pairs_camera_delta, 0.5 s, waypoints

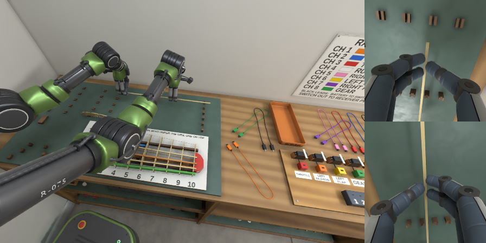R -43 -120 818, -6 66 75, -9 74 -67, 1, tips 0 -9 145, 12 9 147, -12 8 146. L -291 -153 833, -6 66 74, 14 -73 67, 0, tips 0 9 145, 12 -8 147, -12 -8 147. Base. Camera 650, 4 -62 -79

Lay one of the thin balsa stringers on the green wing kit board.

R: position x=+2 y=+12 z=+33 rotation rx=+0.7 ry=+0.3 rz=-0.2 grip=-1 thumb thumb_x=+0 thumb_y=+4 thumb_z=-2 index index_x=+0 index_y=-4 index_z=-1 middle middle_x=+0 middle_y=-3 middle_z=-1 | L: position x=+3 y=+12 z=+31 rotation rx=+0.5 ry=+0.2 rz=-0.4 grip=-1 thumb thumb_x=+0 thumb_y=-5 thumb_z=-2 index index_x=+0 index_y=+4 index_z=-2 middle middle_x=+0 middle_y=+4 middle_z=-2 | base forward=+0 left=+0 turn_left=+0.0
